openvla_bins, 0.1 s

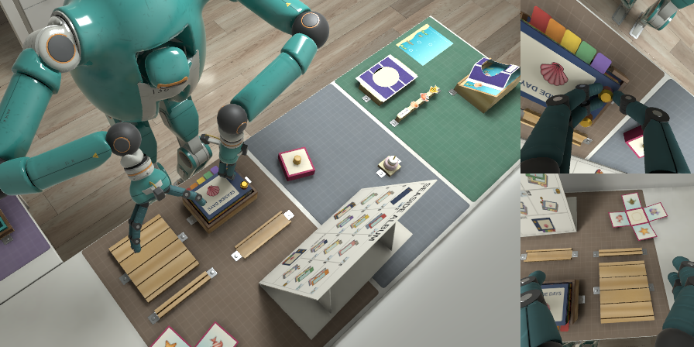R -208 122 1095, 34 83 44, -76 52 -38, 126, tips 0 -93 133, 12 92 135, -12 91 135. L -82 -15 1317, -7 48 87, 31 -82 48, 11, tips 0 15 145, 12 -14 146, -12 -13 145. Base. Camera 2016, 6 -49 -87

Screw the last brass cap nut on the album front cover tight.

128 128 128 128 128 128 255 128 128 128 128 128 128 128 128 128 128 128 127 128 131 133 0 128 128 128 128 128 128 128 128 128 128 128 128
